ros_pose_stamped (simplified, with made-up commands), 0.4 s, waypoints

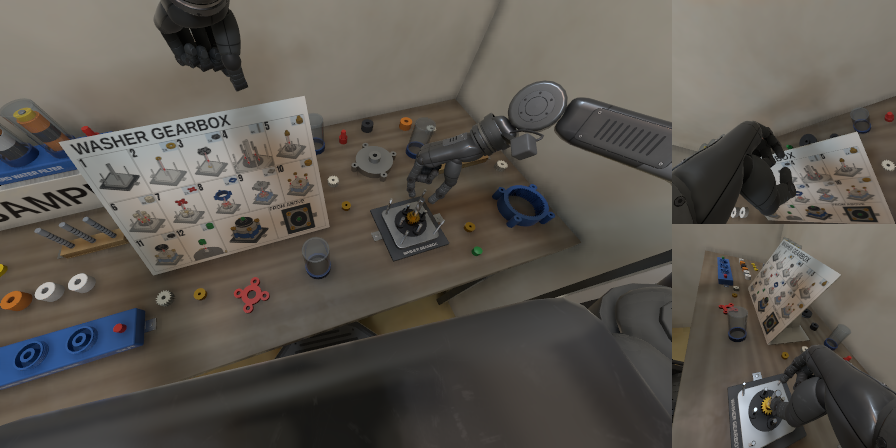R 340 -261 136, -26 18 -95, 56 83 0, 14, tips 15 26 124, 15 67 126, 7 43 69, -10 41 61, -22 41 56. L 457 57 343, 0 -1 -100, -91 -42 0, 6, tips 17 -32 106, 18 -62 108, 6 -44 75, -10 -40 66, -22 -39 59. Base. Head -12 59. Camera 71 -16 565, 48 -11 -87, -21 -98 0
right_pose: {position: {x: 0.3401, y: -0.2610, z: 0.1356}, orientation: {x: -0.290, y: -0.944, z: -0.046, w: 0.153}}
right_gripper: {position: 0.0139}
right_thumb: {thumb_x: 0.0150, thumb_y: 0.0264, thumb_z: 0.1243}
right_index: {index_x: 0.0149, index_y: 0.0673, index_z: 0.1256}
right_middle: {middle_x: 0.0067, middle_y: 0.0432, middle_z: 0.0693}
right_ring: {ring_x: -0.0097, ring_y: 0.0410, ring_z: 0.0615}
right_little: {little_x: -0.0221, little_y: 0.0408, little_z: 0.0563}
left_pose: {position: {x: 0.4573, y: 0.0568, z: 0.3433}, orientation: {x: 0.843, y: -0.538, z: 0.003, w: 0.002}}
left_gripper: {position: 0.0057}
left_thumb: {thumb_x: 0.0173, thumb_y: -0.0323, thumb_z: 0.1065}
left_index: {index_x: 0.0180, index_y: -0.0623, index_z: 0.1077}
left_middle: {middle_x: 0.0063, middle_y: -0.0436, middle_z: 0.0745}
left_ring: {ring_x: -0.0101, ring_y: -0.0401, ring_z: 0.0662}
left_little: {little_x: -0.0217, little_y: -0.0389, little_z: 0.0594}
base: {forward: 0.0000, left: 0.0000, turn_left: 0.000}
head: {pan: -0.208, tilt: 1.027}

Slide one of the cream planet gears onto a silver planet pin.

right_pose: {position: {x: 0.3399, y: -0.2610, z: 0.1553}, orientation: {x: -0.289, y: -0.944, z: -0.047, w: 0.153}}
right_gripper: {position: 0.0128}
right_thumb: {thumb_x: 0.0149, thumb_y: 0.0268, thumb_z: 0.1241}
right_index: {index_x: 0.0146, index_y: 0.0674, index_z: 0.1256}
right_middle: {middle_x: 0.0058, middle_y: 0.0428, middle_z: 0.0727}
right_ring: {ring_x: -0.0097, ring_y: 0.0399, ring_z: 0.0662}
right_little: {little_x: -0.0212, little_y: 0.0388, little_z: 0.0597}
left_pose: {position: {x: 0.4575, y: 0.0567, z: 0.3433}, orientation: {x: 0.843, y: -0.538, z: 0.002, w: 0.002}}
left_gripper: {position: 0.0056}
left_thumb: {thumb_x: 0.0173, thumb_y: -0.0321, thumb_z: 0.1066}
left_index: {index_x: 0.0180, index_y: -0.0624, index_z: 0.1078}
left_middle: {middle_x: 0.0063, middle_y: -0.0433, middle_z: 0.0741}
left_ring: {ring_x: -0.0101, ring_y: -0.0402, ring_z: 0.0664}
left_little: {little_x: -0.0208, little_y: -0.0388, little_z: 0.0593}
base: {forward: -0.0001, left: 0.0000, turn_left: 0.000}
